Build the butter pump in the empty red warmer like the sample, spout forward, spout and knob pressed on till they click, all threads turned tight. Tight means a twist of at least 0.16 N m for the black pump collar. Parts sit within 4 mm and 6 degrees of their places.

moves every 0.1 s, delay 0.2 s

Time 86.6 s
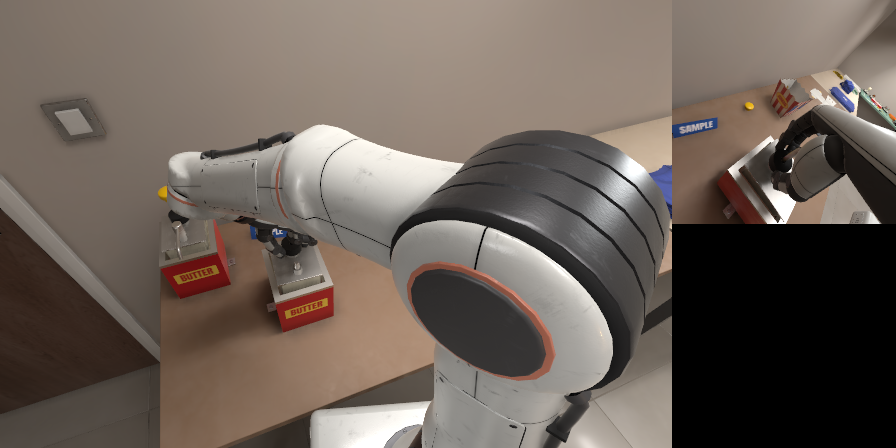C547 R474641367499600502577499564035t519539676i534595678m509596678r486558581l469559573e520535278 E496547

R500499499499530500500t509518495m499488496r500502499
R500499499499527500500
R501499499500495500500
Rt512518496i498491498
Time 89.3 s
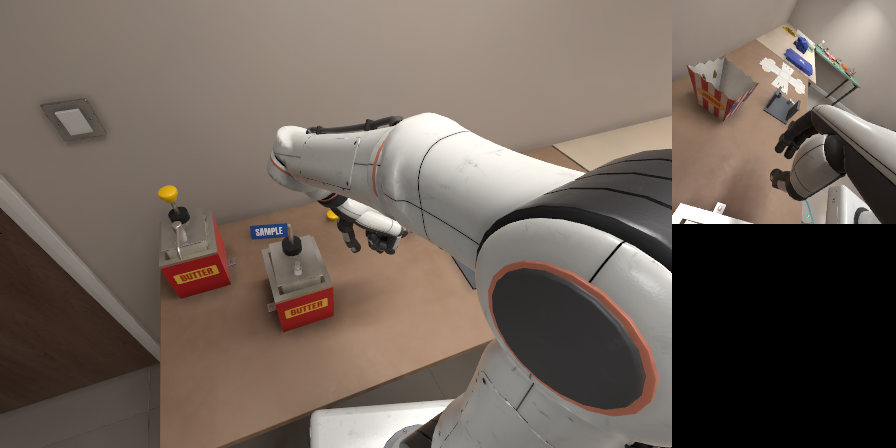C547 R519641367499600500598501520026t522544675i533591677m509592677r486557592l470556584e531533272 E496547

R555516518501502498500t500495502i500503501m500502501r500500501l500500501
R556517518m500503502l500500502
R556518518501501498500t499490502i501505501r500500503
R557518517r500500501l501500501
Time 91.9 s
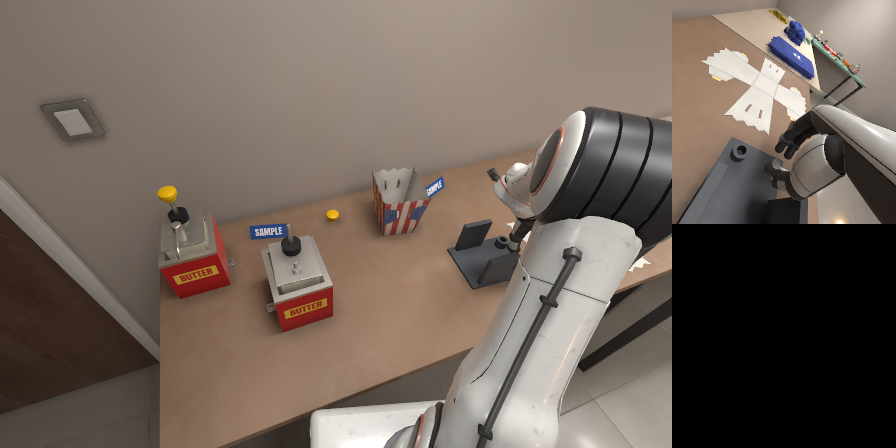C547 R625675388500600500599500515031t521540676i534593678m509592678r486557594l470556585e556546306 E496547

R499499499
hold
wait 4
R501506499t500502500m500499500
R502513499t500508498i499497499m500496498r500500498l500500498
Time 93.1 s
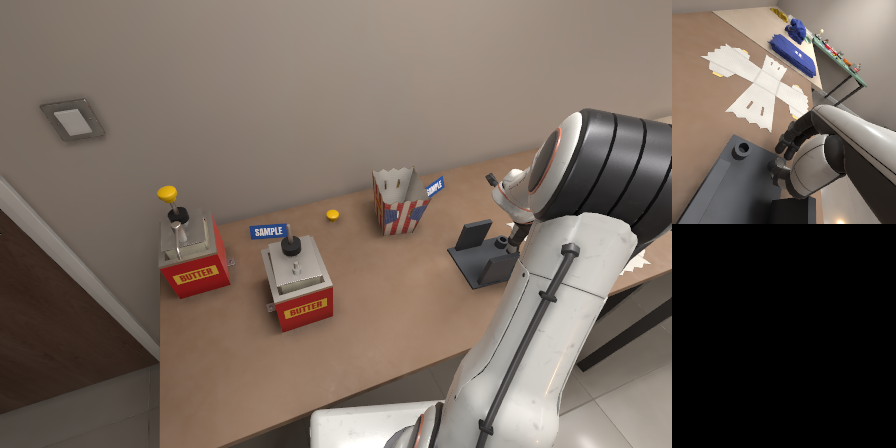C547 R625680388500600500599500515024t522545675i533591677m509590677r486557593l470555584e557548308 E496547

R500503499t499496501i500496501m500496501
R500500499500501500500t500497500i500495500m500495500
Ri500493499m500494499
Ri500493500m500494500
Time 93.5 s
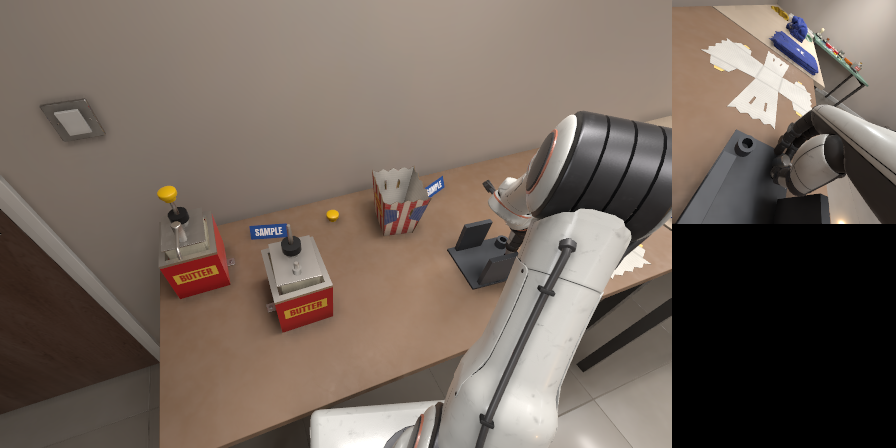C547 R625684388500600500599500515019t522546677i534587678m509586678r486557593l470555584e558550310 E496547

Ri500497500m500500499
Rt501511498i499496498m500496498r500500498l501500498
Rt502522494i498492496m500491495r500500496l501501496
Rt502523493i498491496m499490495r500500496
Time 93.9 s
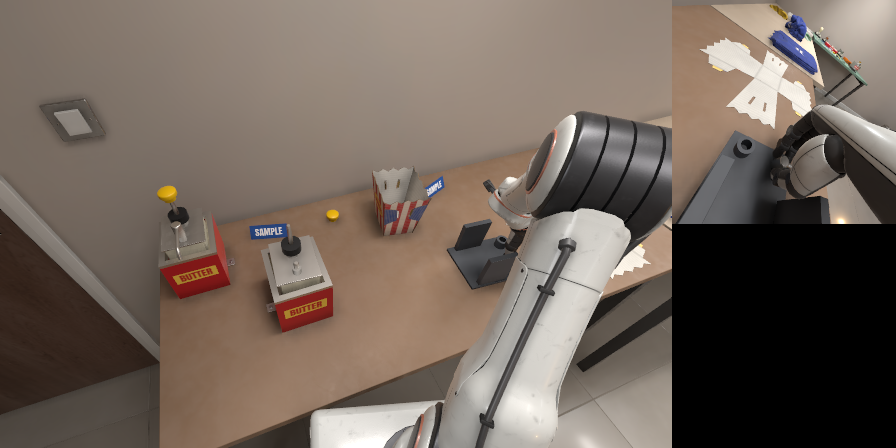C547 R625684388500600500599500514016t521543676i534580679m509580678r486557594l470555585e558550310 E496547

Rt502519494r500500496l501501496
Rt502520494i498489496m499489495r500500496l501501497
R500498499t502520494i498488496r500501496l501501497
R500491499t502521494r500501496l500501497
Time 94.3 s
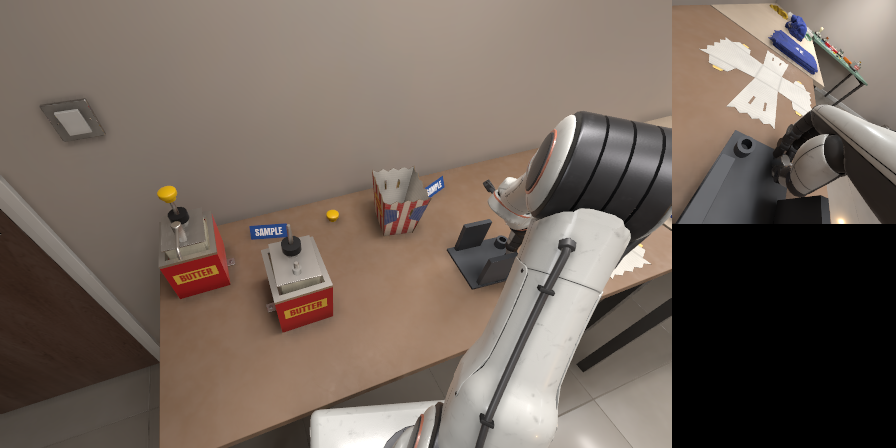C547 R625684388500600500599500514011t521548676i534580678m508580677r486557589l470556580e558550310 E496547

R499482499t503522493m500489496r500501496l500501497
R497472500500499500500m500489495r500501496l500501497
R492465500t503523492i497488495r499501497l500501497
R482462501t503526491i496486495m499487494r499501497
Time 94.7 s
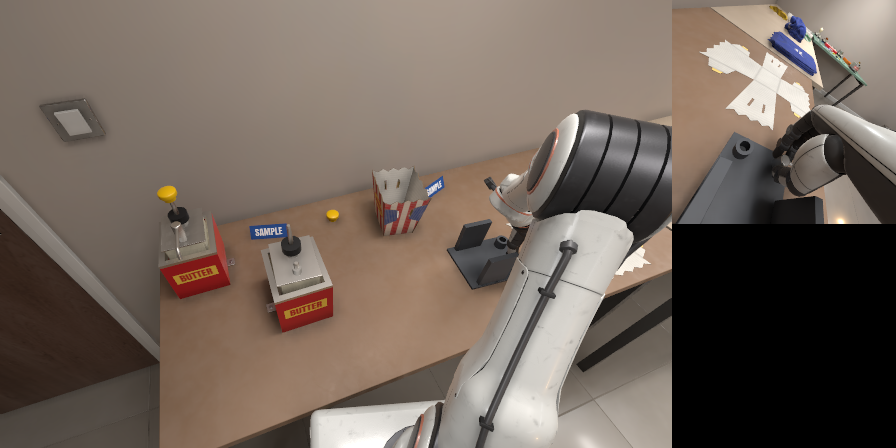C547 R625681387500600500599500514010t521548676i534579678m509580677r486558584l470558576e557548308 E496547

R470461502500499500500t504528490i496486494m499486493r499502498
R458463501
R450468498i497485494r500502499l500500499
R446474495499499501500
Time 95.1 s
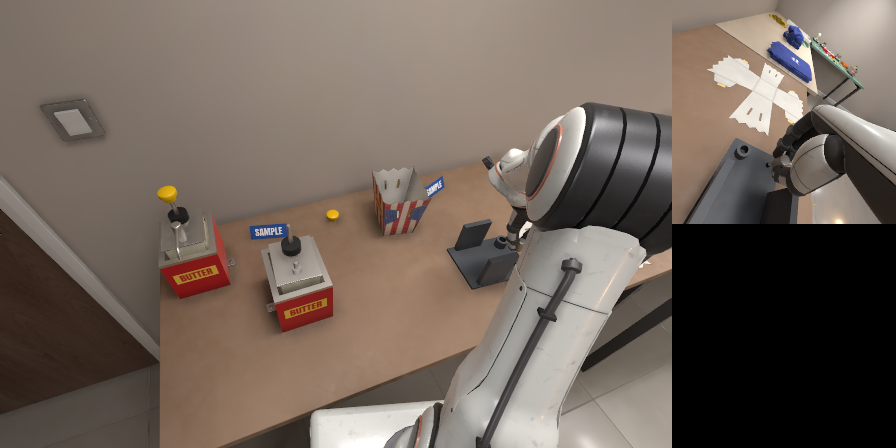C547 R617665389500600501599500515010t521548676i533580678m509579677r486559580l469559573e551542300 E496547

R443478491499499501500
R443482487
R442485485
R442487483
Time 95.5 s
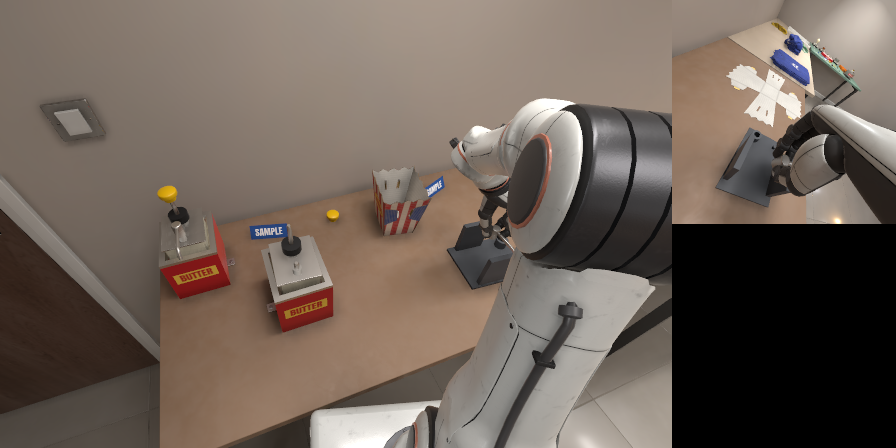C547 R594653387501600501599499516010t521548676i534580678m509579677r486561579l469559572e541537289 E496547

R442489482
R442490481499501501500
R443490481
R442490482498501502500
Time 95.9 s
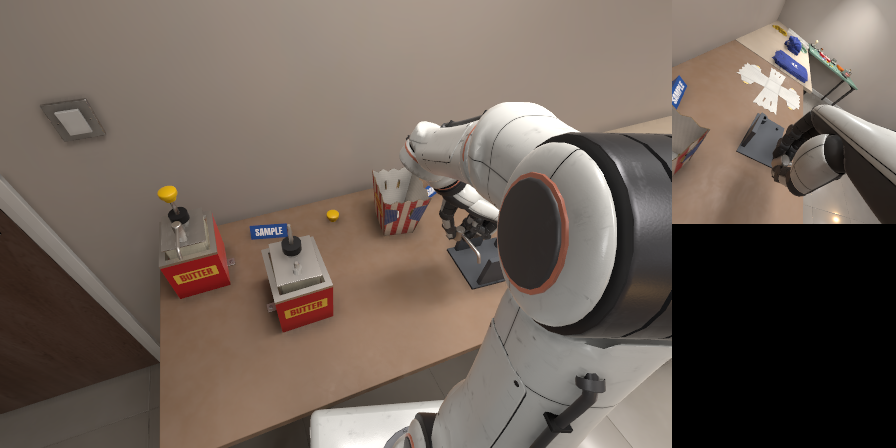C547 R569647380501600501599498516010t521548676i534580678m509579677r486561579l469559572e535534278 E496547

R443490482
R443490483
R442490483499501502500
R443490484
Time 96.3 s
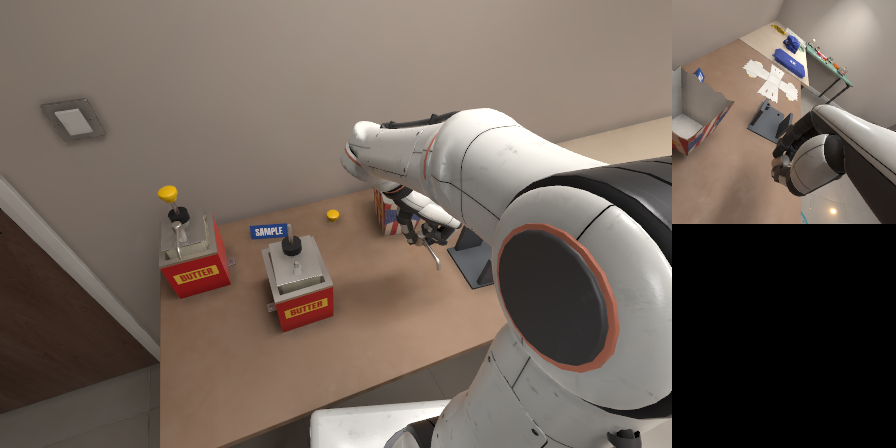C547 R547643373502600501599498514010t521548676i534580678m509579677r486561579l469559572e533533272 E496547

R442489484
R442488484
R442488484
R443488484
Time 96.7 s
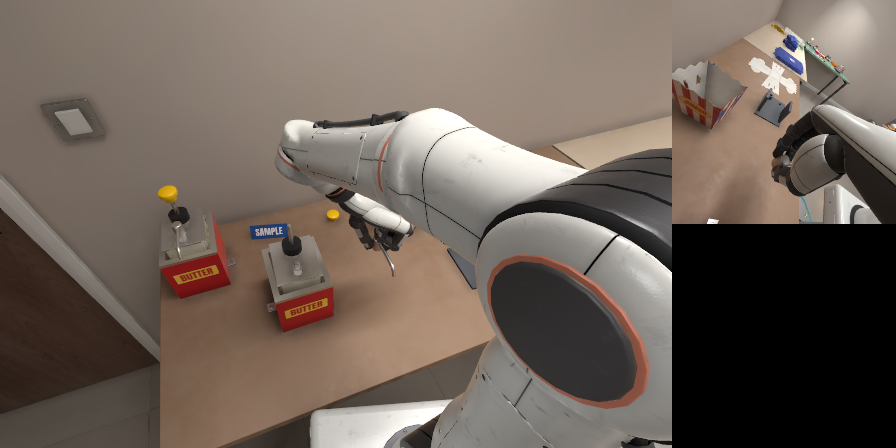C547 R518637365501600501599499513010t521548676i534580678m509579677r486561579l469559572e531533272 E496547

R445488484499499501500
R452490486
R462493488
R472497491499499502500
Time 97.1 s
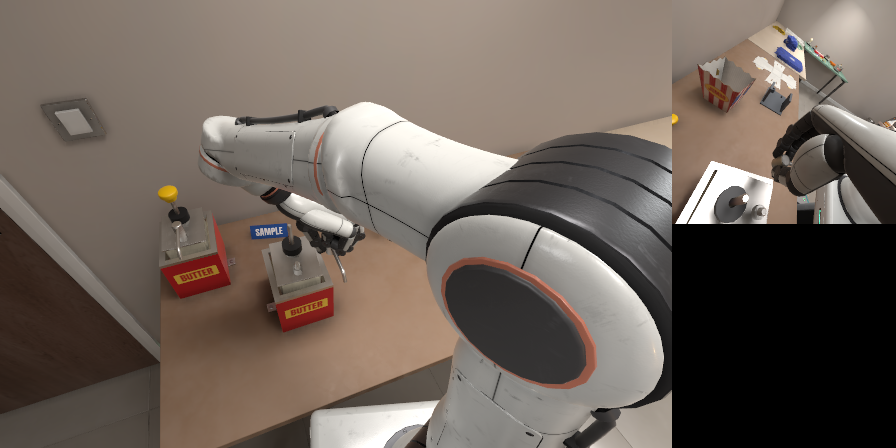C547 R493632359502600501599498514010t521548676i534580678m509579677r486561579l469559572e525534275 E496547

R482501494
R491505497
R497507499
hold
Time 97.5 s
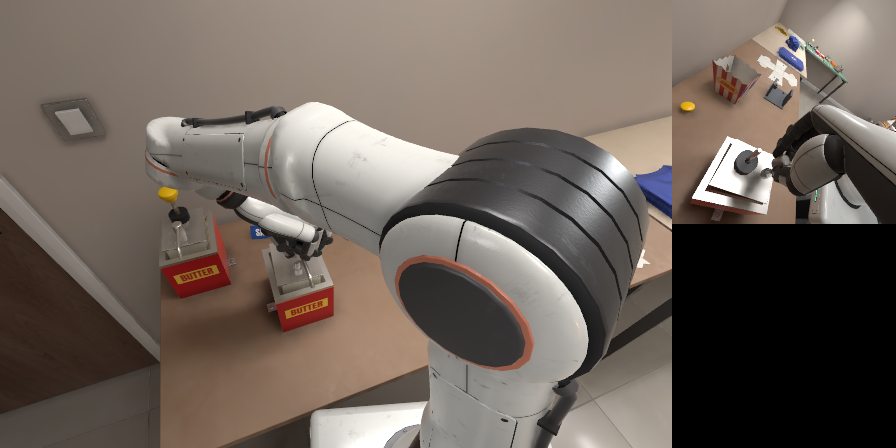C547 R480630355501600500599499515010t521548676i534580678m509579677r486561579l469559572e520535278 E496547

hold
R501499500
hold
hold
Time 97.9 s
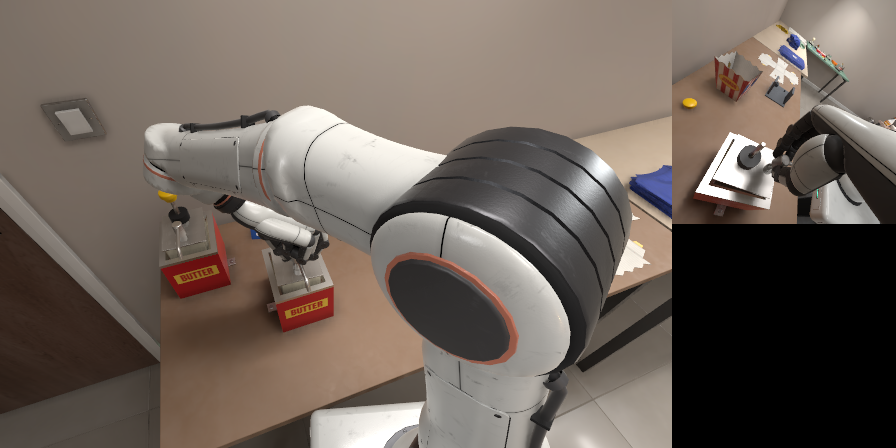C547 R479632354500600500599500515010t521548676i534580678m509579677r486561579l469559572e519536278 E496547

hold
R502499500
R503500500
hold
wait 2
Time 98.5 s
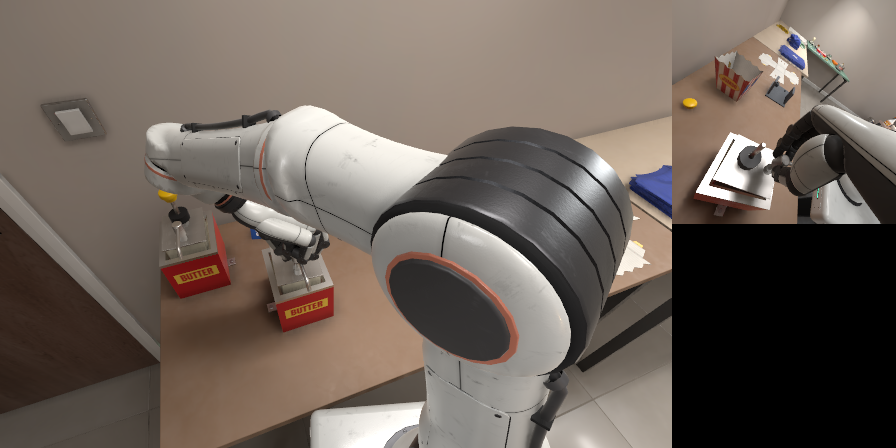C547 R479633354500600500599500515010t521548676i534580678m509579677r486561579l469559572e519536278 E496547

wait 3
R501499499500501500500
R501500499500503500500
R501501500500504500500
R501501500500504500500
R501501500500504501500
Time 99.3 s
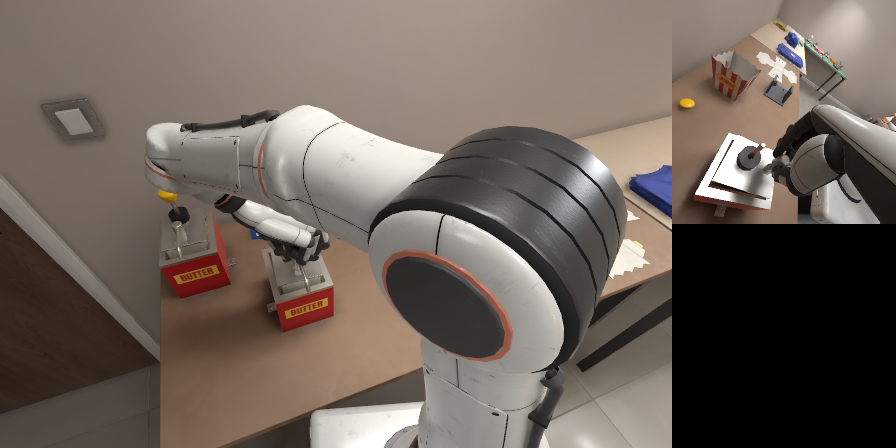C547 R479633354500600500599500512010t521548676i534580678m509579677r486561579l469559572e519536279 E496547

R501503499500503501500
R501504499500502500500
R501505499
R501505500
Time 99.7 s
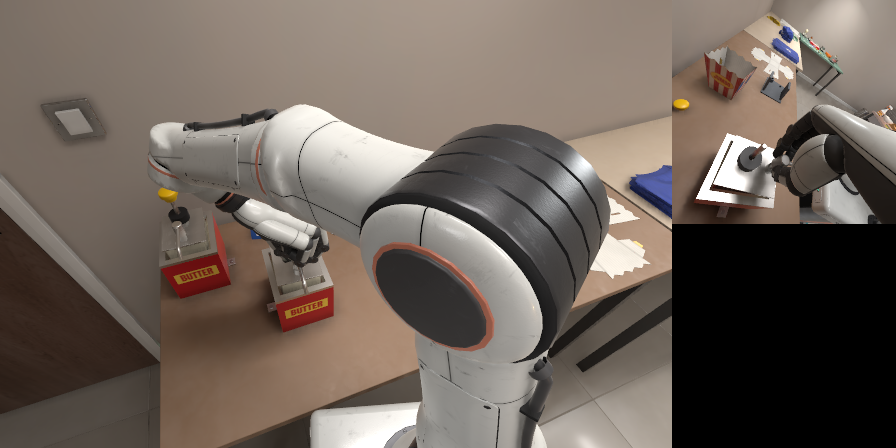C547 R479634354500600500600500507010t521548676i534580678m509579677r486561579l469559572e518536280 E496547

R502505500
R502505500
R501505500
R501504499
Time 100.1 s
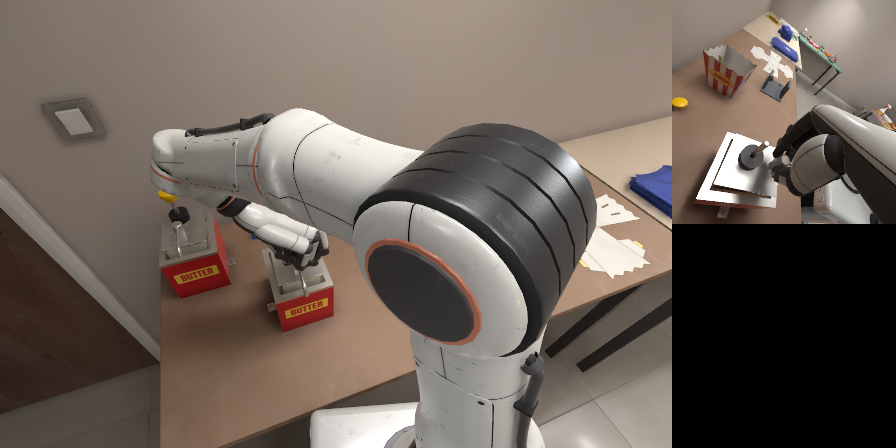C547 R479637354500600500600500506010t521548676i534580678m509579677r486561579l469559572e517537281 E496547

R501504499
R501505500t505528490i497486495m499485493
R501505500
R501507499
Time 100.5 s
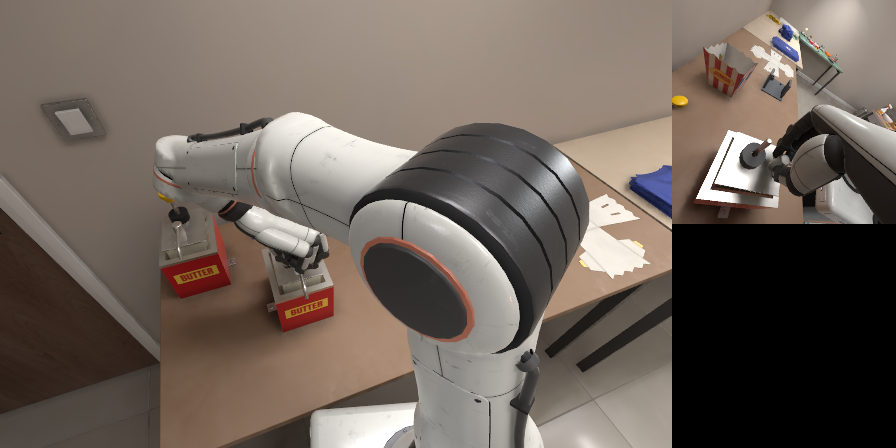C547 R479639354500600500600500507010t521548676i534580678m509579677r486561579l469559572e516537282 E496547

R501509499
R501511499
R501512500t502528490m499487494
R501500501500500500500
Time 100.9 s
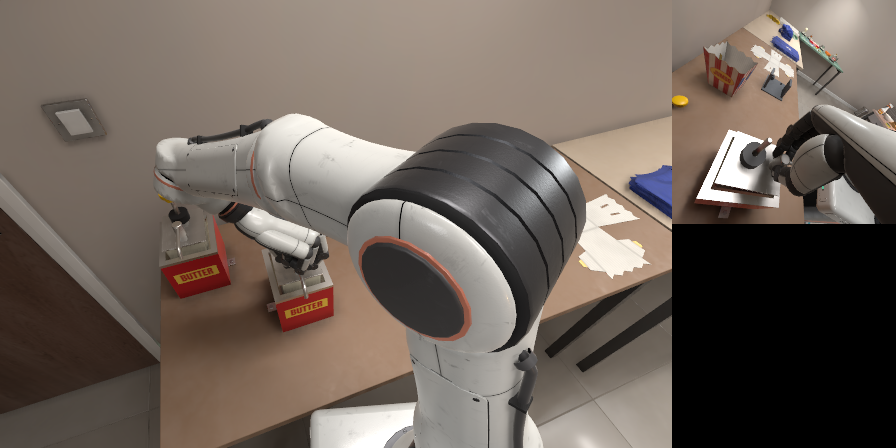C547 R479640355500600500600500507009t522548676i534580678m509579677r486561579l469559572e516537282 E496547

R501499500
hold
hold
hold
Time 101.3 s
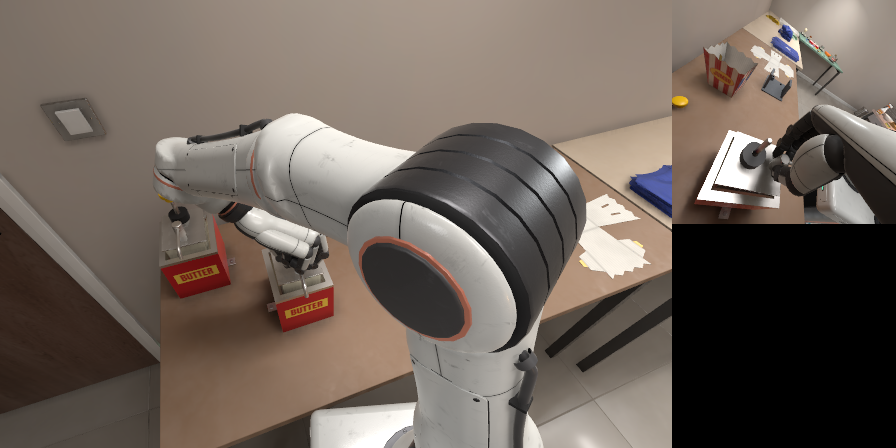C547 R479640355500600500600500506009t522548676i534580678m509578677r486561579l469559572e516537282 E496547

hold
R502500499499498501500
R502500499499495501500
R502500499500495500500
R501500498500495500500
R501500499
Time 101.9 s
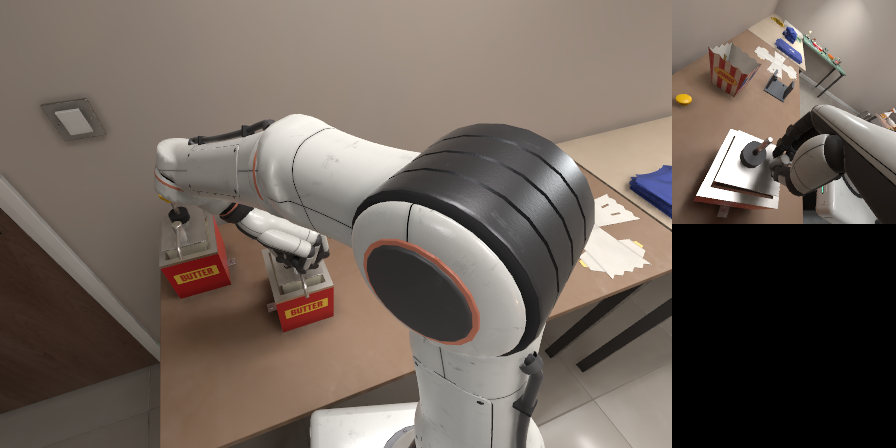C547 R479640354500600500599500511009t523548676i534580678m509578677r486561579l469559572e517537281 E496547

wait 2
Rt500514495i498493497m499494497
Rt500499500i500499500m500499500
Ri500501500m500501500
R501499499t500499500i500502500m500502500
R501493499t500499500i500502500m500503500
R502485500t500498500i500502500m500503500
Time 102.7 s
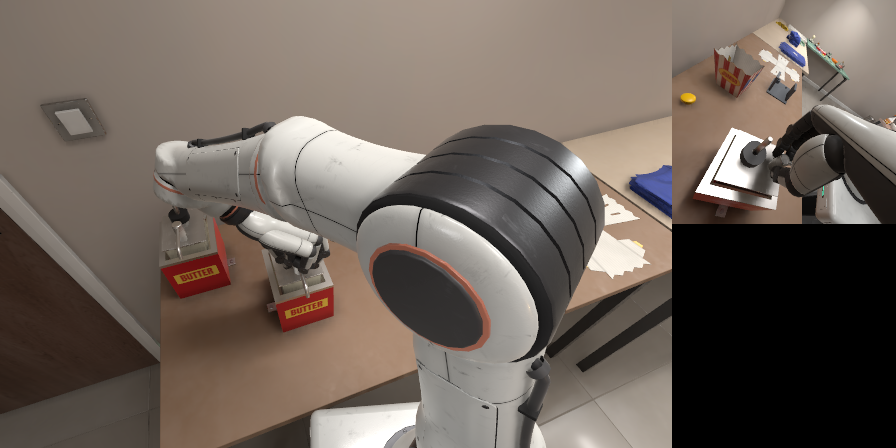C547 R479640354500600500599500514012t523546676i534581678m509578677r486561579l469559572e517536280 E496547

R507477502t499493500i500510499m501511500r500498505l501498504
R513475506501499500500t499496500i499506500m500508500r500498506l501498505
R525484515500497500500t499493500i499508500m500509501r500499504l500499503
R533495525500496500500t499491500i499509500m500510500r500498507l501499506
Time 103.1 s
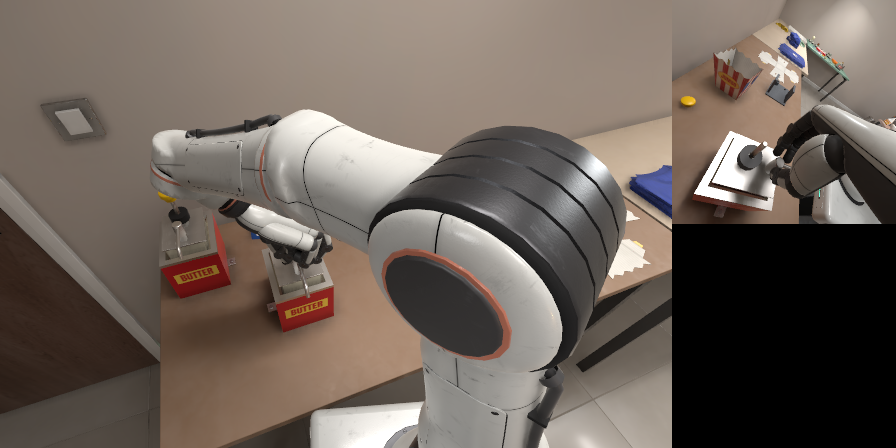C547 R480634355500600500599500514022t523542676i534586678m509585677r486560581l469558573e520536278 E496547

R530508537500496500500t499490500i500511500m500511500r500498507
R521518546501496500500t500495500r500499507l501499506
R511526549501496500500r500500503
R505529550501495499500r500500502l500500502
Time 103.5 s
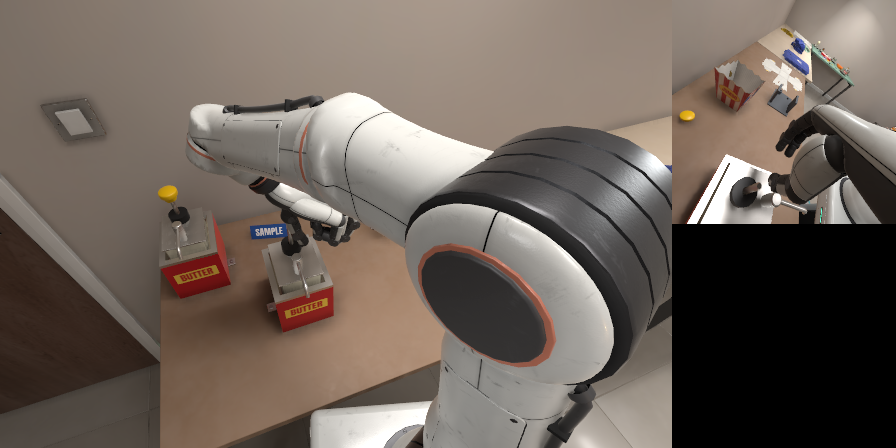C547 R491631365499600499598501520045t521532676i533599678m509599677r486557590l470556581e523535279 E496547

R501530550501494499500
R499531549502494500500
R499532549502494501500l501500501
R498532549502494501500
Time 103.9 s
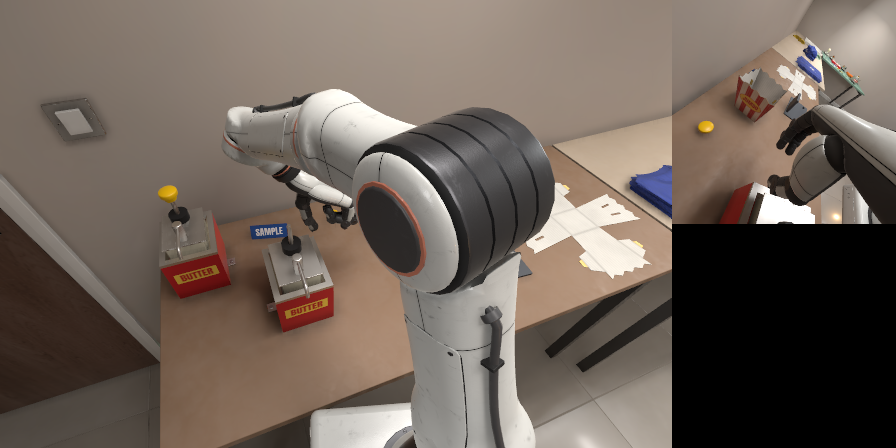C547 R495643387500600498596500527050t522531676i534602678m509602678r486557593l469556584e516540294 E496547

R499532548502493500500
R500533549502493500500
R502532547502493501500
R504532546503493501500
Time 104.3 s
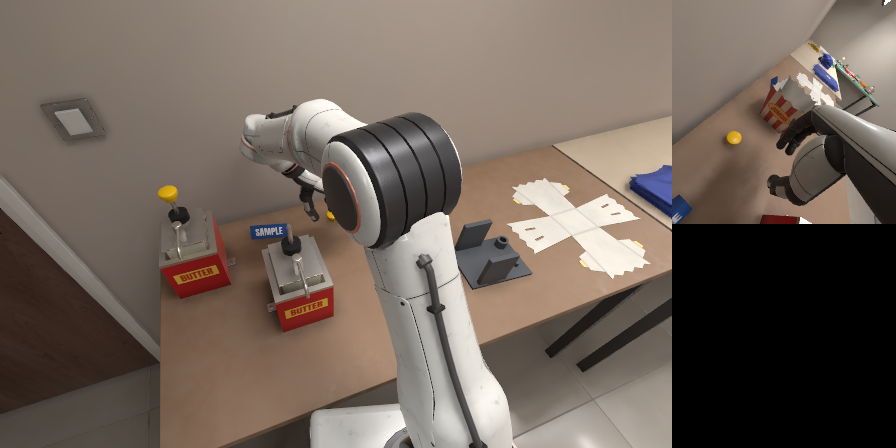C547 R494658409500600498593500536050t522531676i534602678m509602678r486557594l470556585e510551310 E496547

R505528538503494501500
R505524530502495501500
R503518520502497501500
R502515512502498500500
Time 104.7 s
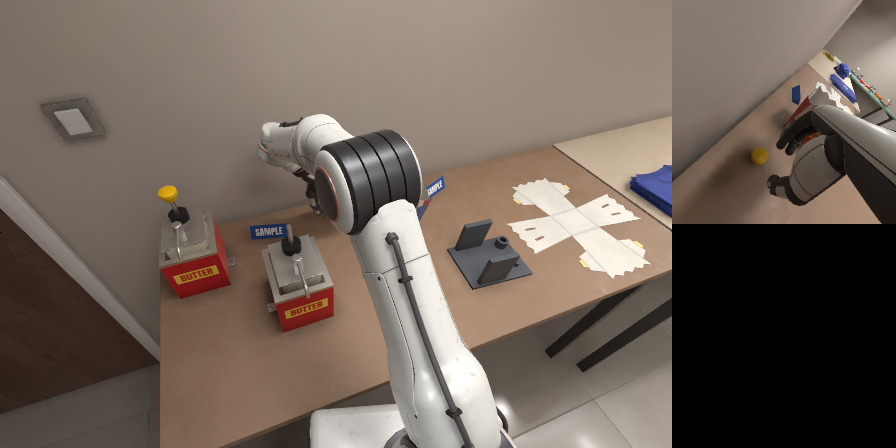C547 R496671428500600498590500544050t522531676i534602678m509602678r486557594l470556585e507563324 E496547

R501511506
R501509501
hold
hold
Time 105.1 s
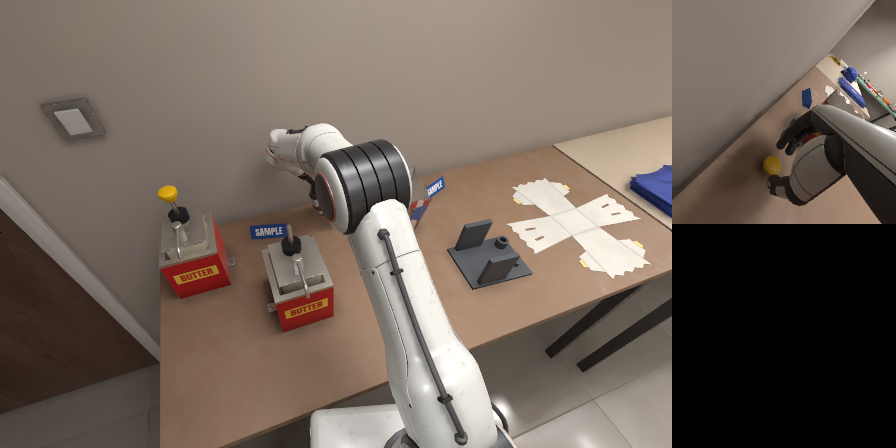C547 R497678434500600499588500548050t522531676i534602678m509602678r486557594l470556585e507569329 E496547

R500499499
hold
hold
hold
hold
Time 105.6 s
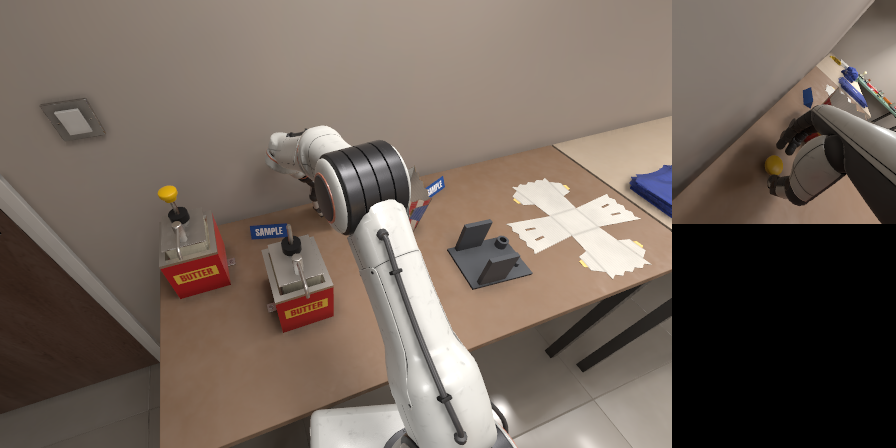C547 R497680435500600500588500548050t522531676i534602678m509602678r486557594l470556585e507569329 E496547

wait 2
R501505499t500502500i500499500
R501511499t500507499i500496499m500497499r500500498l500500498
R501513499t500502500i500498500m500499500r499500500l500499500
R501511499t500508499i499496500m500496500r500500498l500500498
R501508499t500502501i500497501m500497501r500500501l500500501
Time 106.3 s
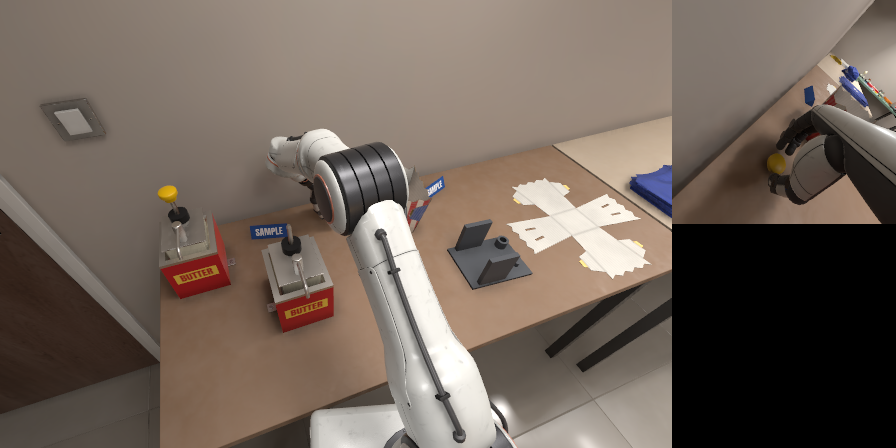C547 R497682434500600500588500548046t522533676i534600678m509601677r486557593l470556584e506570330 E496547

R501505499i500495500m500496501
R501502499t499501501i500495500m500496501
R501500499500501500500t500504500i500494500m500495500
Rt500500499i500499500m500494500
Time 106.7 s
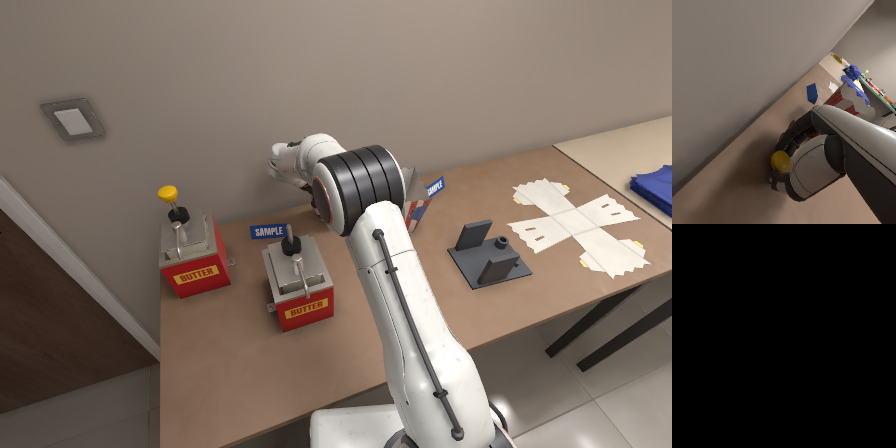C547 R497687434500600500588500548037t522537677i534595678m509596678r486557593l470556585e506572331 E496547

Rm500494500
Rt501515497i499492498m500495498r500500499l501500499
R501499499500499501500t503532491i498485495m499489494r500500496l501500496
Rt503535489i498484495m499487493
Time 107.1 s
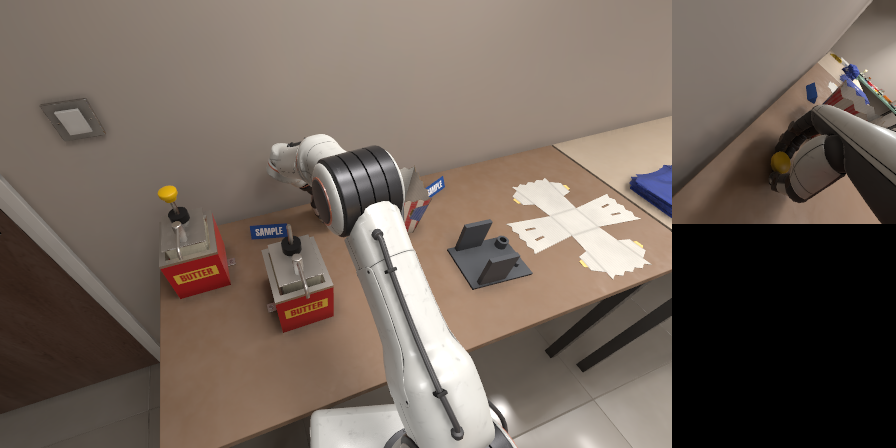C547 R497687434500600500588500547034t521536676i534593678m509591679r486557594l470556585e506573331 E496547

R501499500500500500500i498484495m499486494r500500496l501501496
R501499500t503533489i498483495r500500496l501501496
Rt503534489m500485494r500501496
R501497499t503535488i497482495r500501496l500501497
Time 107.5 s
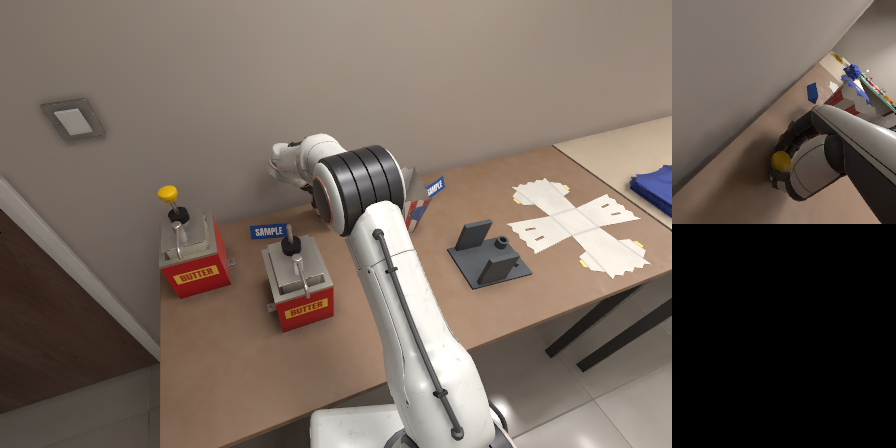C547 R497687435500600500588500547030t521540676i534591678m508591677r486557589l470556580e506572331 E496547

R500491498t503536488r500501496l500501497
R499483495t504537487i497482494m499484493r500501496l500501497
R496476488t504538487i497481494r499501497l500501497
R493472481500501500500t504539486m499483493r499501498
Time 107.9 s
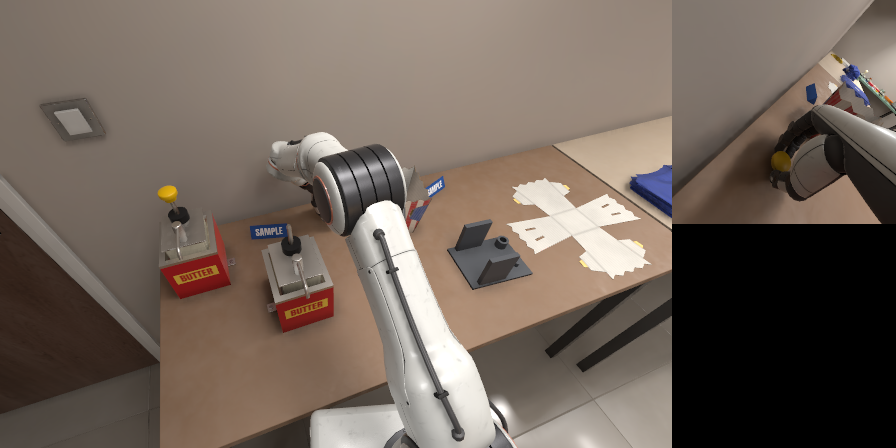C547 R496684434500600500588500547030t521540676i534591678m509591678r486558583l470558575e506572330 E496547

R490468474500502500500r499502498l500501498
R488464468500502500500t505543483i497478492m499481492
R486459464499502500500t505545482m500480491r500502499
R486456462499502500500i496477492r500502499
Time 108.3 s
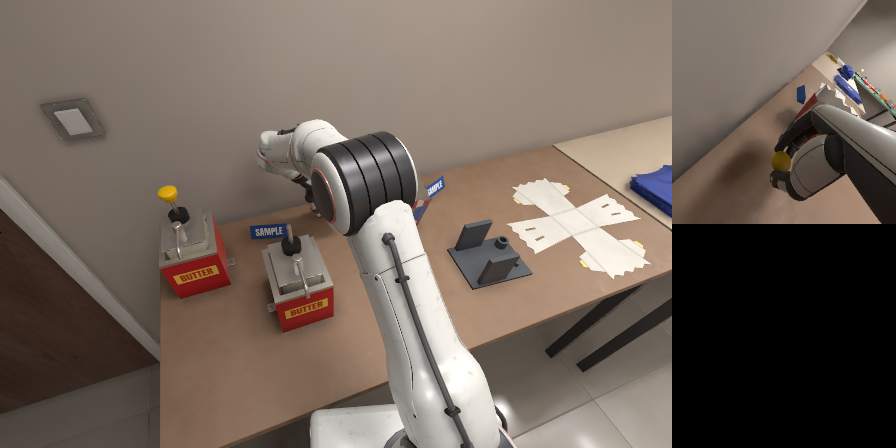C547 R492672425500600501589500546030t521540676i534591678m508591678r486559580l469559573e506563323 E496547

R486455462499502500500
R486455460
R487455460
R488455460
